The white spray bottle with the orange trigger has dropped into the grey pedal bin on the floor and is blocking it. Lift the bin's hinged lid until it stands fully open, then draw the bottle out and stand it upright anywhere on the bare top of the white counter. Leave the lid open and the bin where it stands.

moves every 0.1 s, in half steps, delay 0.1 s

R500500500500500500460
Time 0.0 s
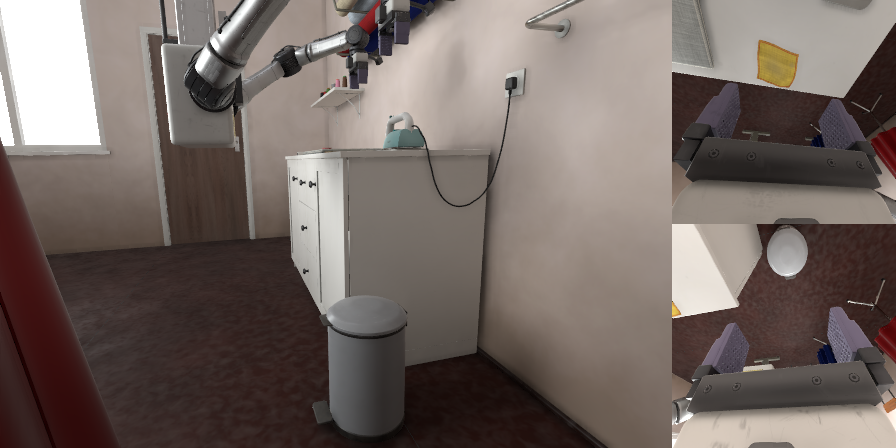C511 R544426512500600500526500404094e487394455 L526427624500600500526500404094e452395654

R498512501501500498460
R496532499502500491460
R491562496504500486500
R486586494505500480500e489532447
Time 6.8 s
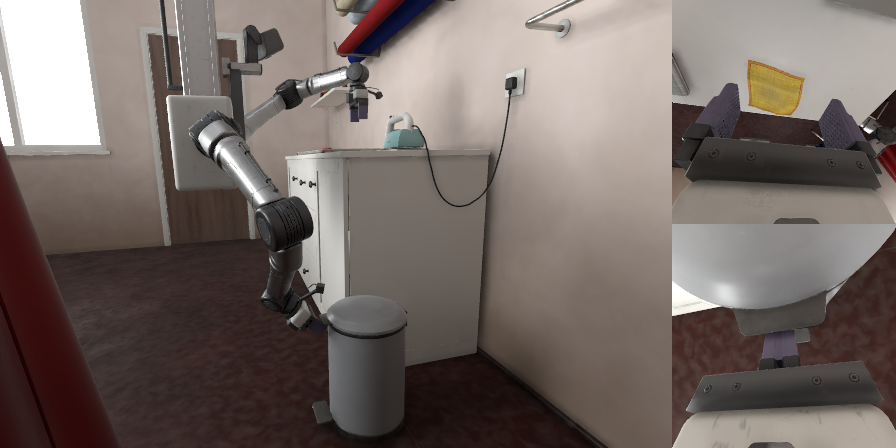C511 R490627496569570518525500403000e474534437 L526461624500600500526500403094e452429653

R515428502e509456474
R518414503498500501500e510446468
R524404506497500505500e511436466
R531400508498500509500e509432466
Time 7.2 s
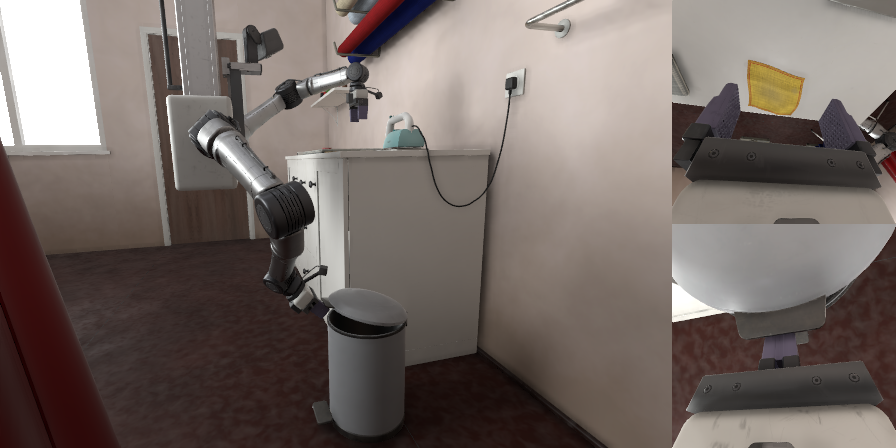C511 R493612497569571517525499403000e475525432 L526461624500600500526500404094e452429654

R540398509497500511500e508430469
R545400512497500513500e509430474
R554404514497500513500e511432480
R560408514497500513500e511438489
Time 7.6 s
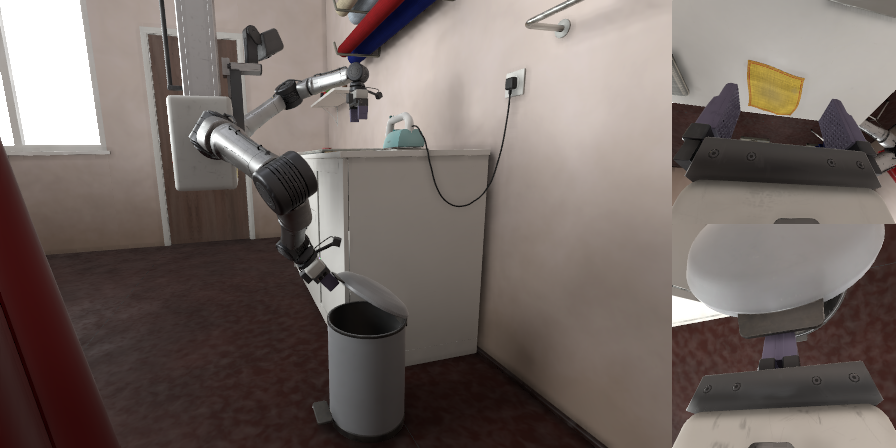C511 R501591499562577516525500403000e477511425 L526461624500600500526500404094e452429653

R565414517497500513500e515442496
R572420519497500511500e522446504
R579428521497500511500
R583436522496500514500
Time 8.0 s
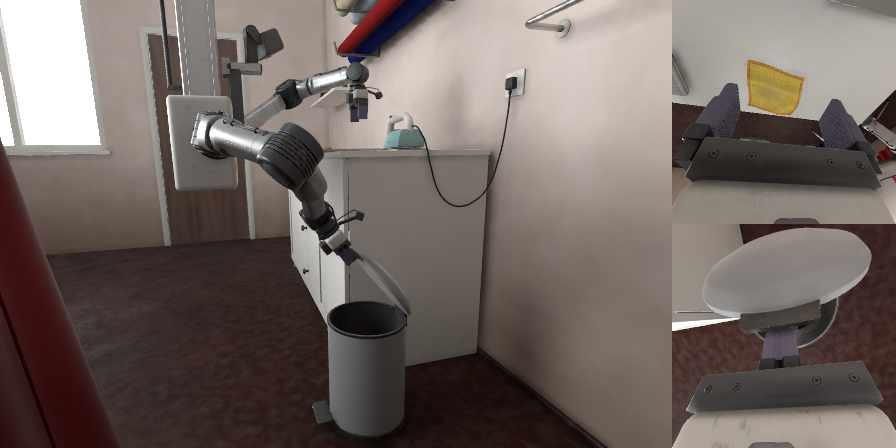C511 R515574502555583514525500403000e481498424 L526461623500600500526500403094e452429653

R588442523496500514500
R589448523497500511500
R589458523497500511500e539466537
R585466522497502511500e542472544
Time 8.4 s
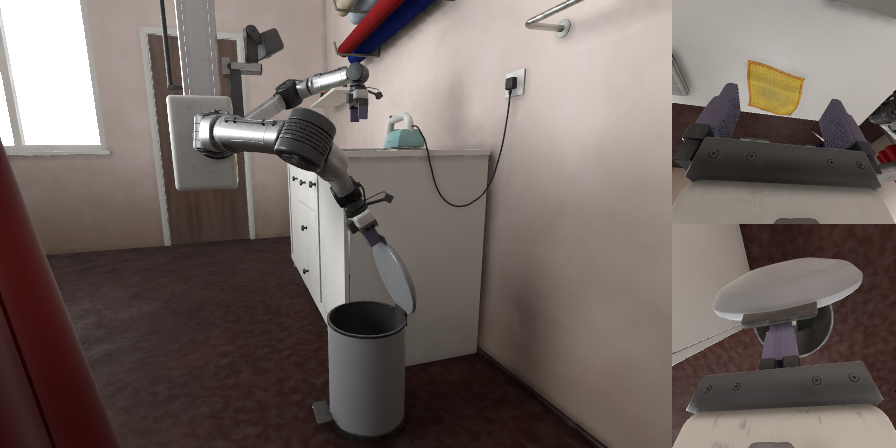C511 R534562507547588512525500403000e488490429 L526461624500600500526500404094e452429654

R572476519498502509500e534480538
R558486515499500504500e526490532
R543494511e520492526
R534496509e517494522
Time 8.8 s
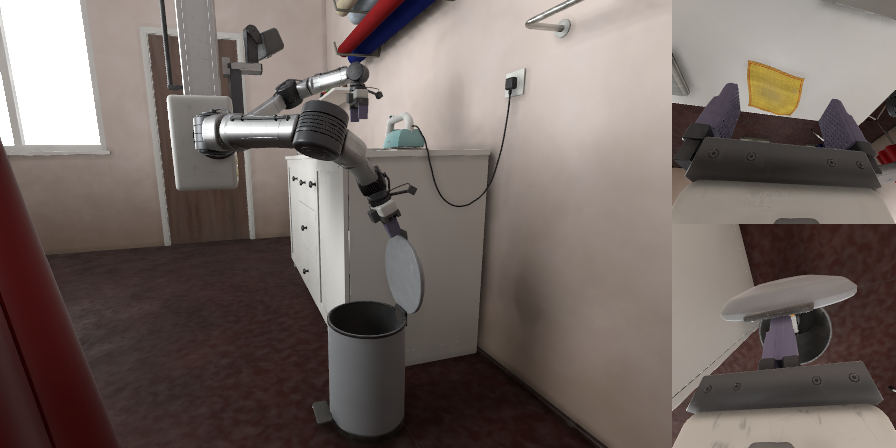C511 R548558511542590510525500403000e495486437 L527461624500600500526500404094e452429654

R531494508500500500500e514498519
R529496506
R524498506
R520498505500500500500
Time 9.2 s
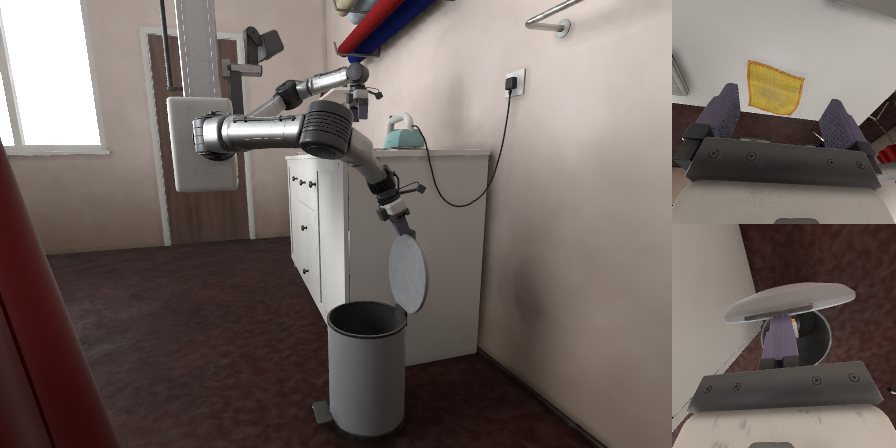C511 R555557512542590510525500403000e498485441 L527461624500600500526500403094e452430653

R511500503
hold
hold
R509498502
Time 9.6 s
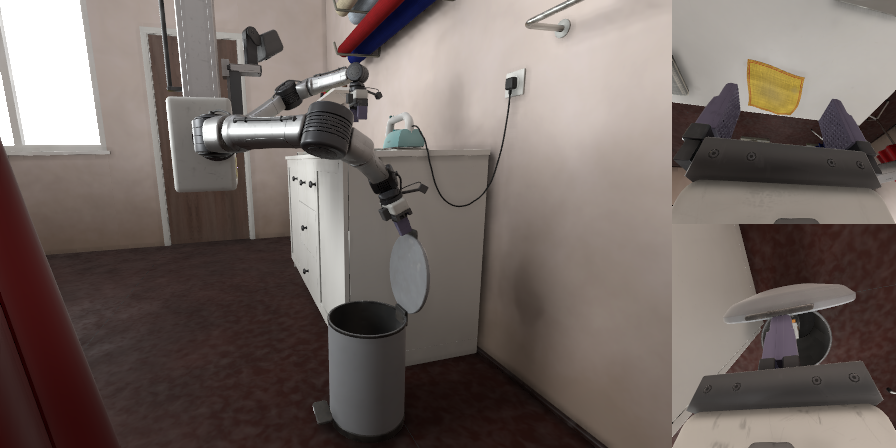C511 R556557513541591510525500403000e499485442 L526461623500600500526500403094e452429653

R504500501500500500540
R491504496499500504540
R474510491497500511540
R453520486493500521540
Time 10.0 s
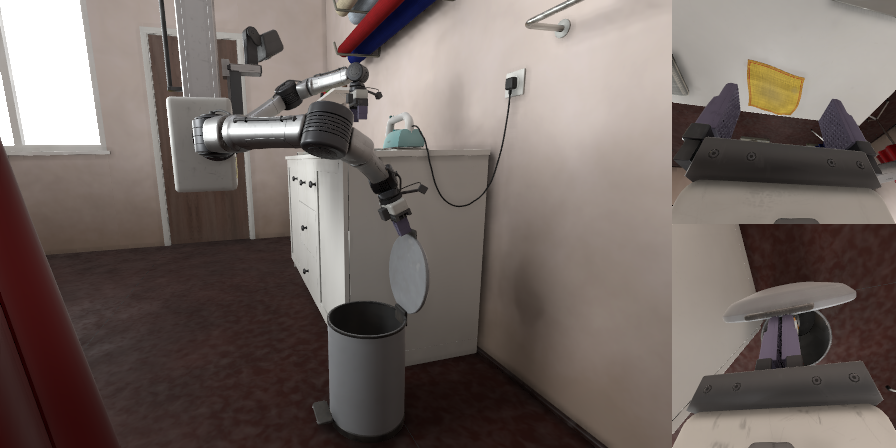C511 R554557512539592510525500403007e499485442 L526461624500600500526500403094e452429653

R432534482491498527540
R431558482492498531540e497512497
R437582484492498531535e505524511
R451592489493500527500e510536520
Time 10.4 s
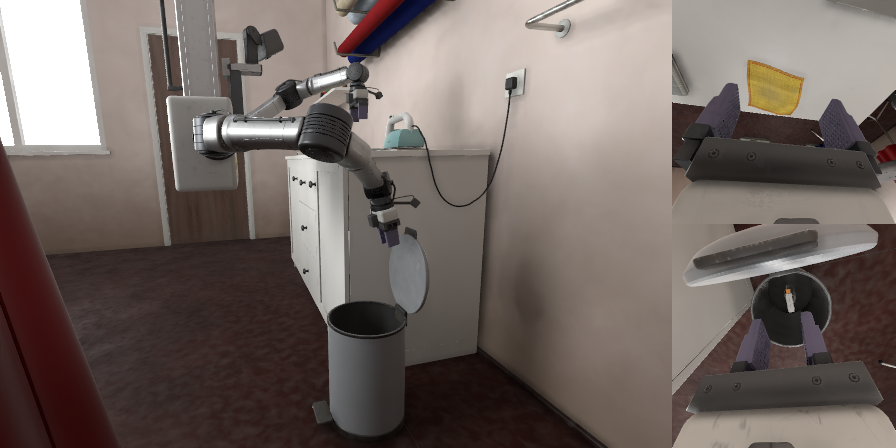C511 R541566509520598505526500403043e497487441 L526461623500600500526500404094e452429653

R456596490493500527500e511542524
R456596490493498527500e509544524
R455598488493498527500e511546530
R459600489492498523500
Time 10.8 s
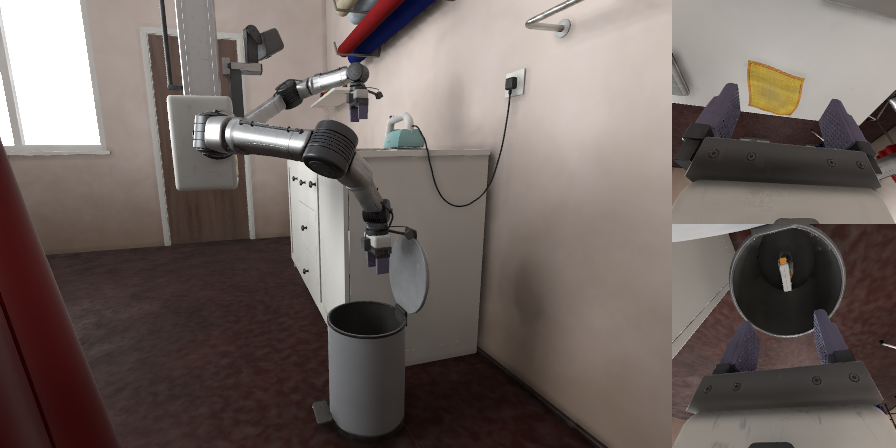C511 R532587507500600500527500404064e500495445 L527461624500600500526500404094e452429654

R469600492493500521500
R478600496496500516500
R487602497499500511500
R496602499e498564546
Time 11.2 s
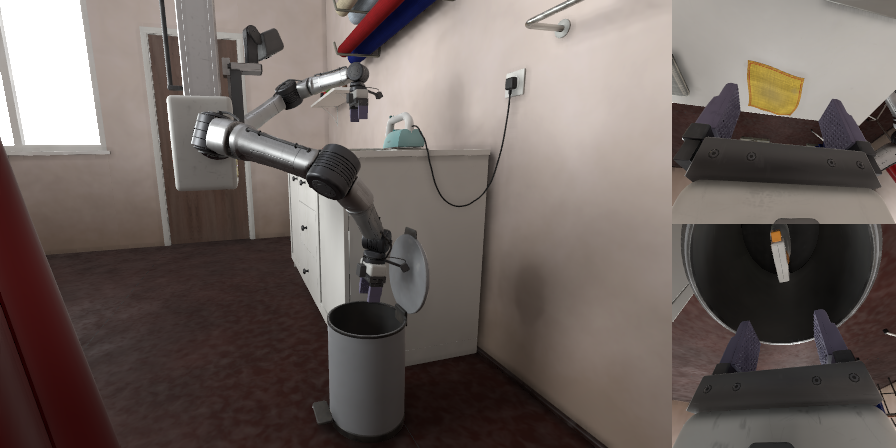C511 R526609505486599496527500404064e501507453 L527461624500600500526500403094e452429653

R502602501499500502500e497564555
R507596502e493566556
R509590504
R507568502
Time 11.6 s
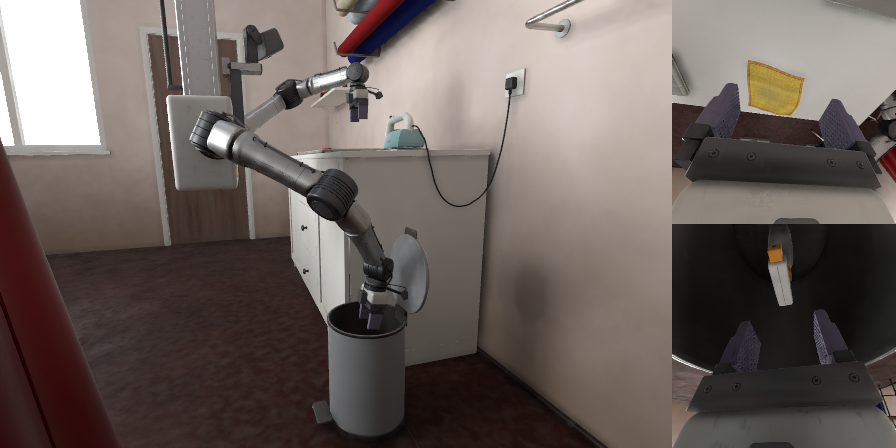C511 R526630505483598495527500404064e500521464 L527461624500600500526500404094e452429653

R502544499
R503522497
hold
hold
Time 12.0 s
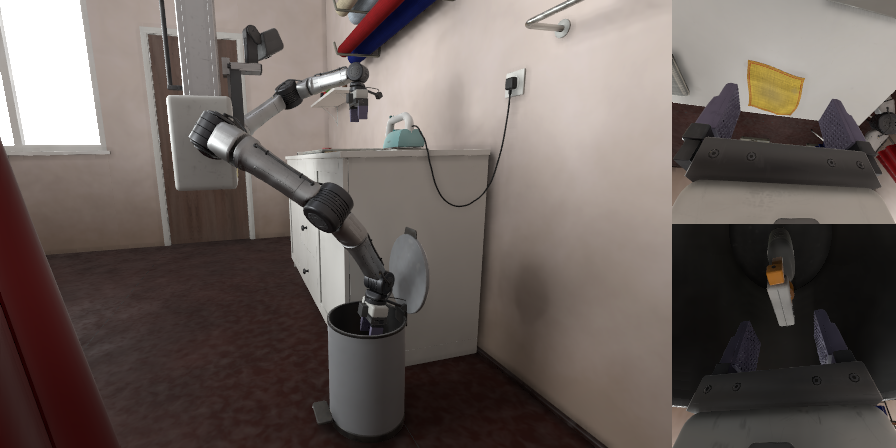C511 R527639505484599495527500404064e497530470 L526461624500600500526500403094e452429653

hold
R496518501
R492540500
R489556499
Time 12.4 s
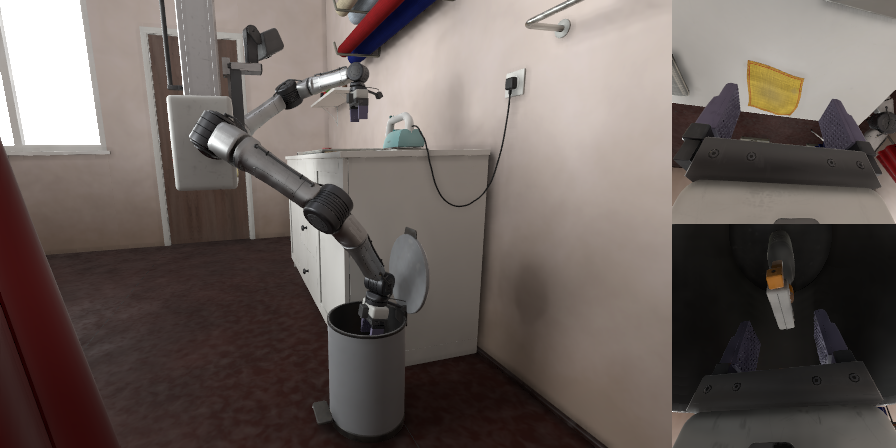C511 R527641505484599495527500404064e497531471 L527461623500600500526500404094e452429654

R492562500
R498556501
R500544500
R502522499
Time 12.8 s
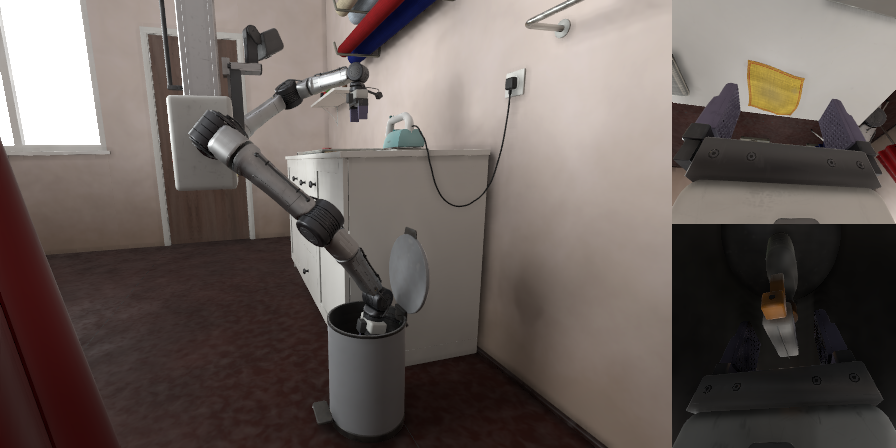C511 R525653505484599496527500404064e491542480 L526461624500600500526500404094e452429653

hold
R501500498
hold
R500500500500502500460
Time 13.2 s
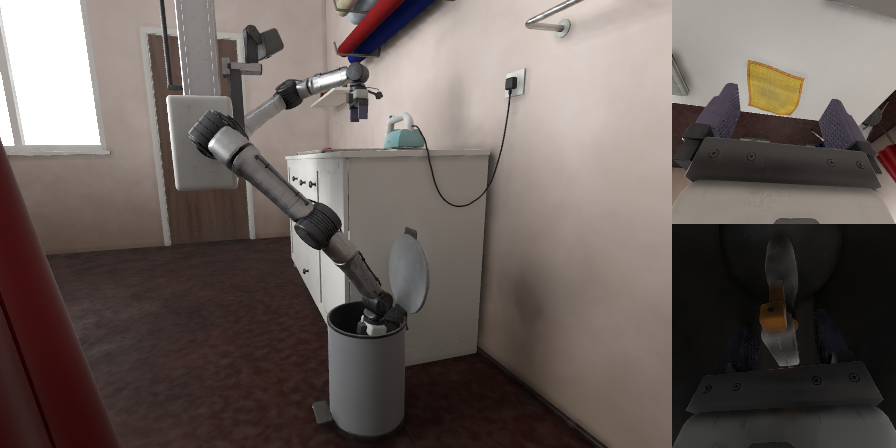C511 R526655505484599495527500404064e489544483 L527461623500600500526500403094e452429653

R499500502500502500460
R500500500500500500460
R500500500500500500460
R500500500500500500460
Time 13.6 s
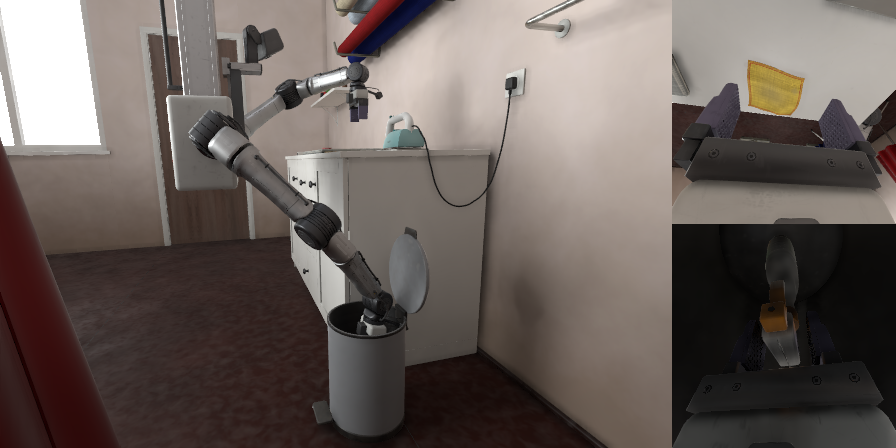C511 R526655505484599496527500404045e489544483 L526461624500600500526500403094e452429654

R500500500500500500460
hold
hold
R500496500
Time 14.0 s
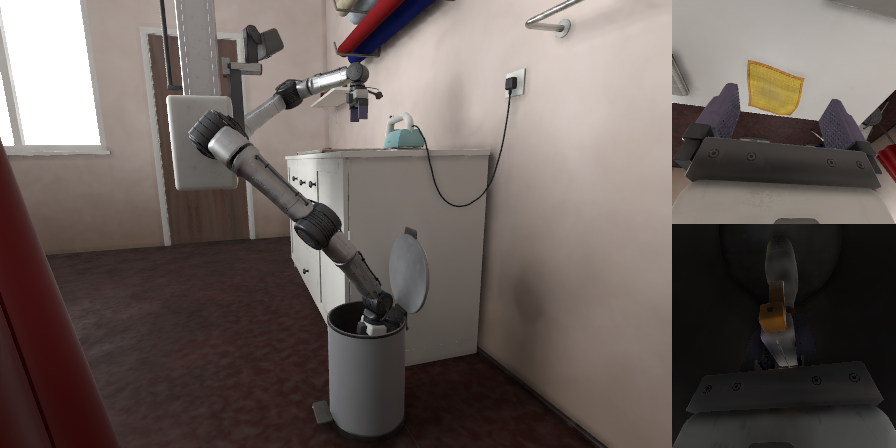C511 R526655505484599496526500404024e489544483 L527461624500600500526500404094e452429653

R500482500
R502460499e529458463
R506430498
R508404498
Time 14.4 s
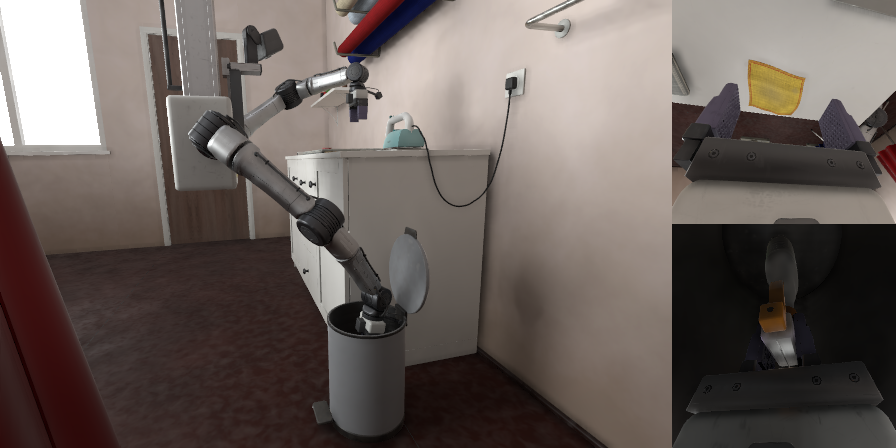C511 R525650505484599495527500404024e492541479 L526461624500600500526500404094e452429654

R506390498
R502390499e531414439
R500392500
R501390502
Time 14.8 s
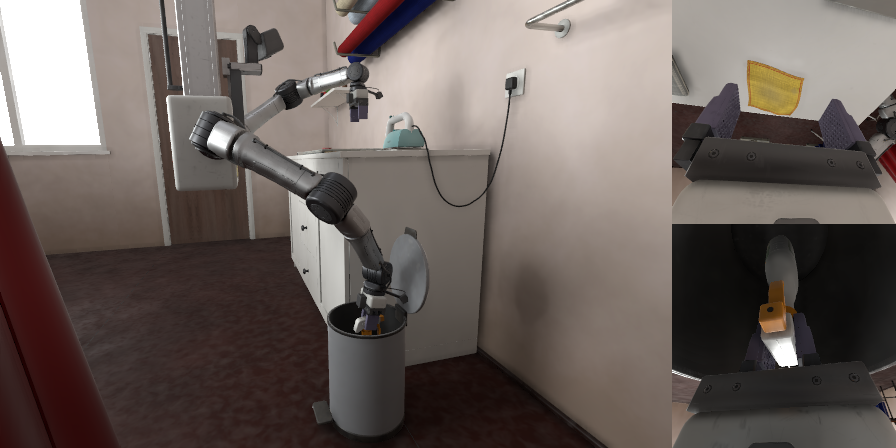C511 R525628505484599495526500404024e499524465 L526461623500600500526500403094e452429653

R502390501
R504390501e507430459
R504388499e503430460
R502390499e497436459
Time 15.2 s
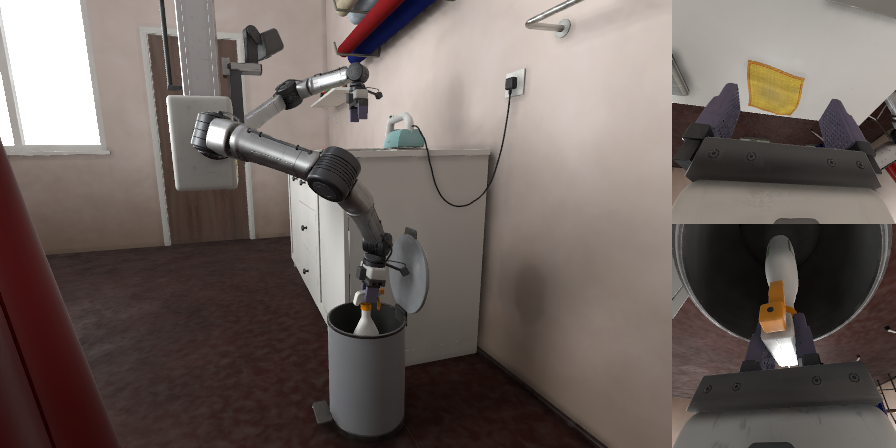C511 R525605505484599495526500404024e501509455 L526461624500600500526500403094e452429653

R502390501e494442462
R502392501e493444467
R502396501e491446469
R502404501e490452474
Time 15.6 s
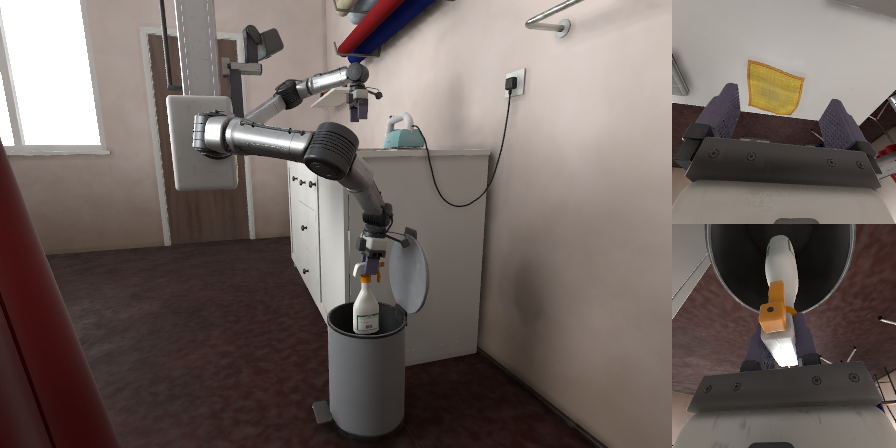C511 R525583505484599495526500404024e500496447 L526461624500600500526500404094e452429654

R502426501e493466483
R502450499e495478489
R502476499e499490498
R500490500e499492498
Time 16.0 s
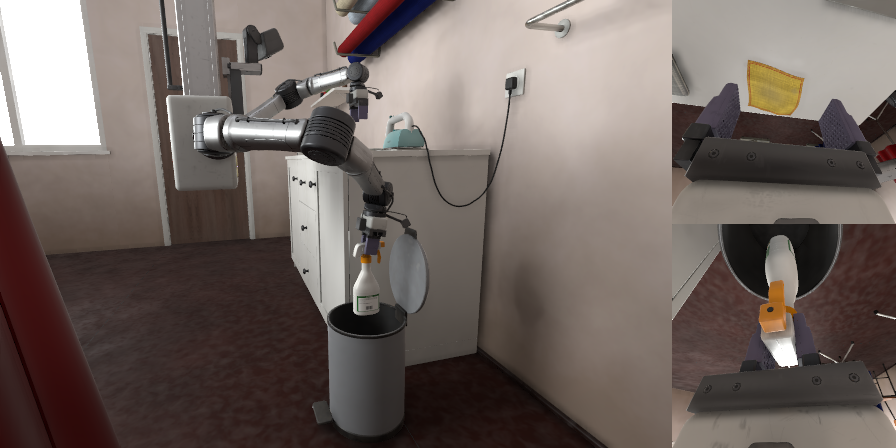C511 R525570505484599495526500404024e499488443 L526461624500600500526500403094e452429654

hold
hold
hold
hold
R502476501
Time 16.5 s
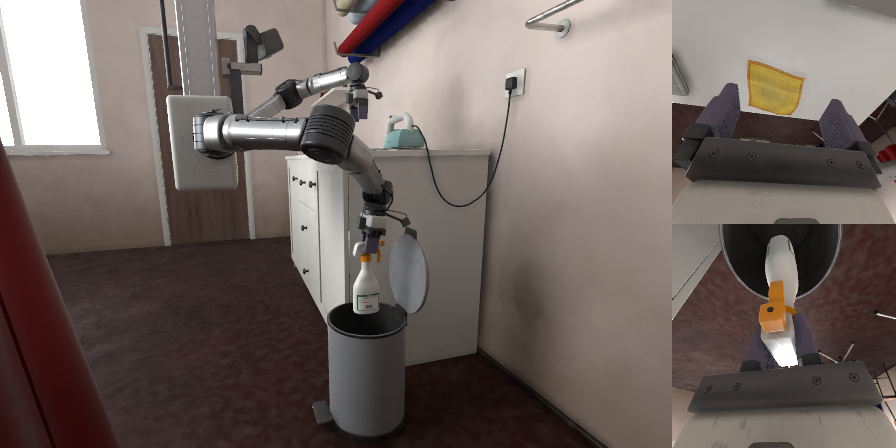C511 R525569505484599496526500404024e499487442 L526461624500600500526500403094e452429654

R502452501500502500500
R503424503500504500500
R501404502500506500500
R501390504500506500500
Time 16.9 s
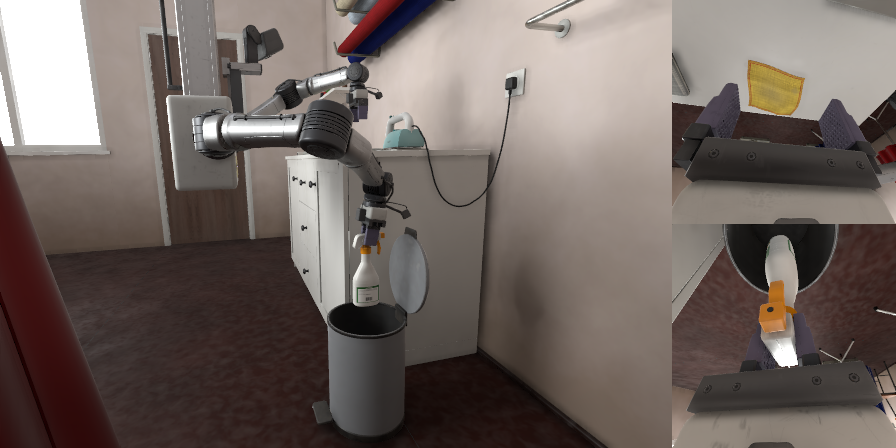C511 R525561505484599496525500403024e498484441 L526461624500600500526500404094e452429654

R502386506500506500500e487448485
R502386508500506500500e492450494
R502386508499508498500e490452493
R501386510501508498500e491454496
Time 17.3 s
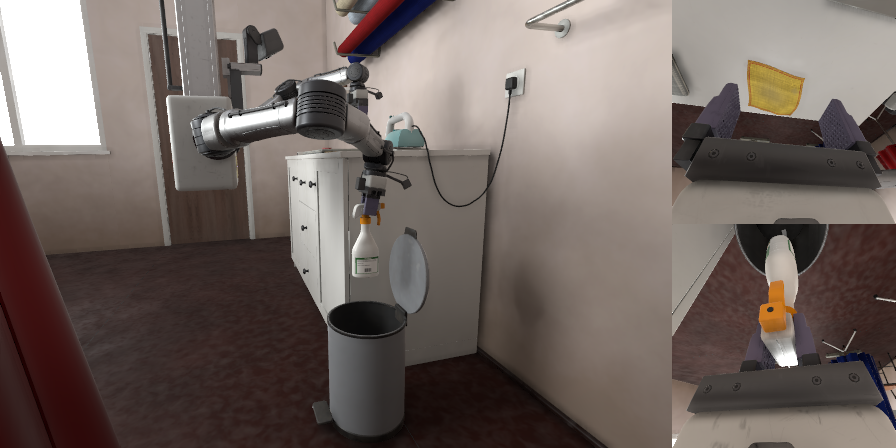C511 R525538506483598496520500402024e495474438 L526461624500600500526500403094e452429653

R501388512502508499500e491456498
R501388512500508500500e495456505
R502386516500508500500e496452509
R501386518500508500500
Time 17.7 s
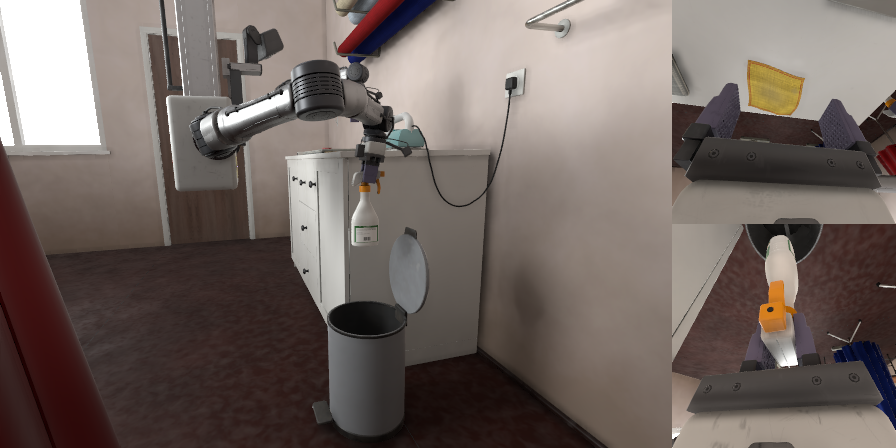C511 R525514509483599497514500401024e494465438 L526461624500600500526500403094e452429653

R500388521499510498500
R500390523499510498500
R501390527502510499500
R500390531502510499500e502446535
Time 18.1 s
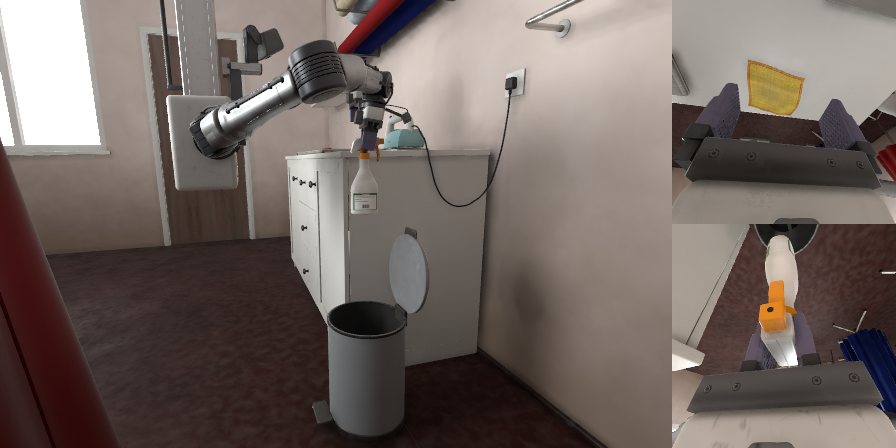C511 R525491513483599498508499400024e494455443 L526461624500600500526500404094e452429654

R499390534499510498500e499442540
R500392537499512498500e498442546
R500396544500514500500e493434550
R499398548502514499500e487426556
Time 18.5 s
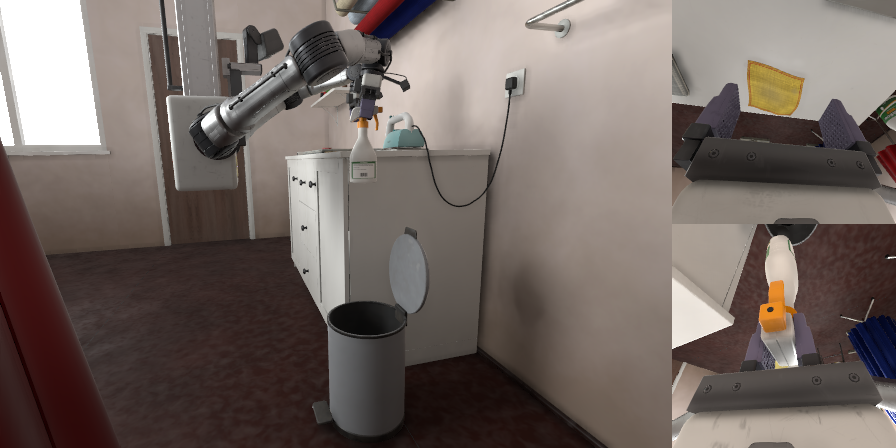C511 R525468520483599499500499400024e494443451 L526461624500600500526500404094e452429653

R499400554499514498500e489432563
R498406561499516498500e493444571
R497412569500518500500e493448579
R497420580502520499500e491454588
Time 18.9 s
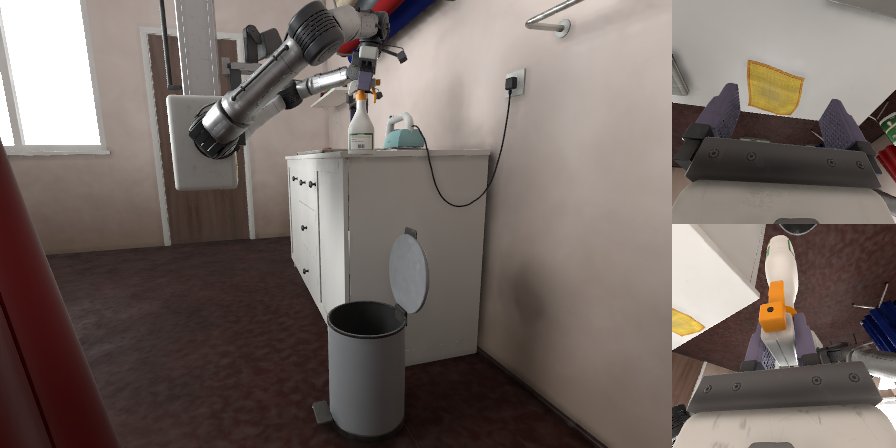C511 R524447531483599501489499401024e493429465 L526461623500600500526500403094e452429654

R498430588499522498500e489460594
R496446597499524498500e489466601
R494462604500526500500e489476601
R495486607500530500500e492488596
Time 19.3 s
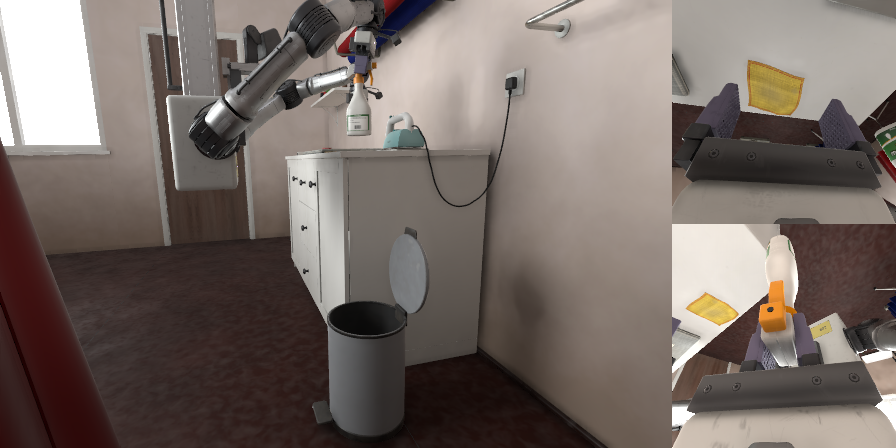C511 R523432549484599504473500404024e491421485 L526461623500600500526500403094e452429653

R495508607500532500500e496498588
R497536594500528500500e500508566
R496552576500520500500e507514546
R498552546500512500500e510516520
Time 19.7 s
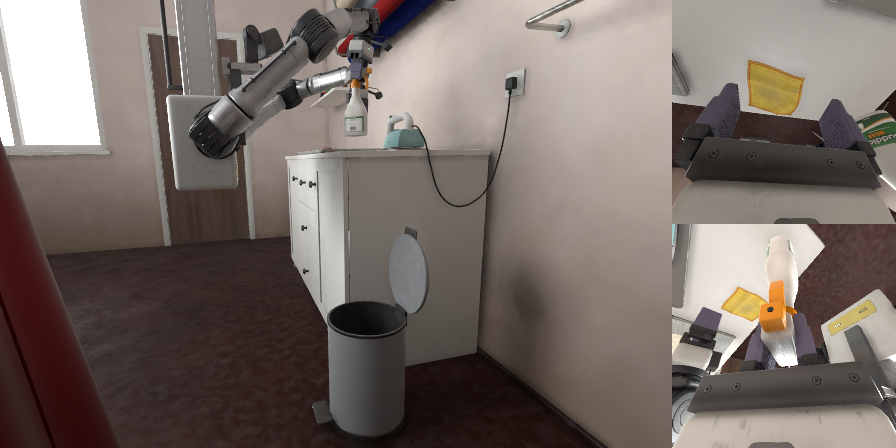C511 R522434572485599508453500412024e490420503 L526461624500600500526500404094e452429654

R500542523e509512504
R502524506e506508498
Re502502499
hold
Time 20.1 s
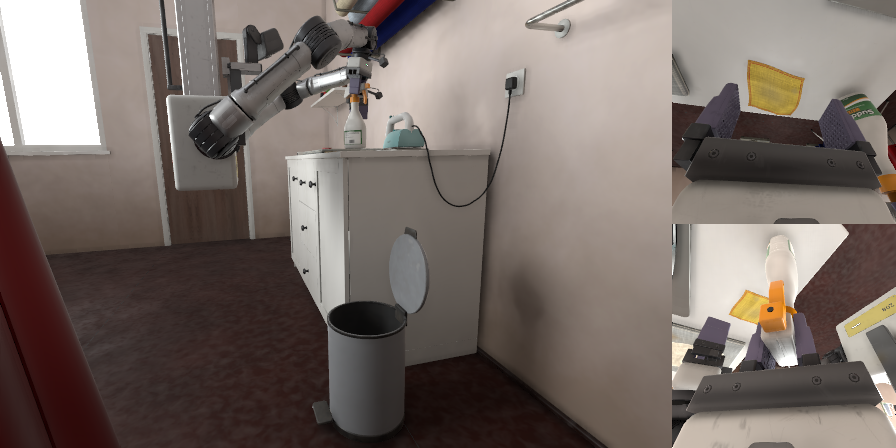C511 R522443579486599509448500414024e492422506 L526461623500600500526500404094e452429653

hold
hold
R502500499
R502506499
R502510499
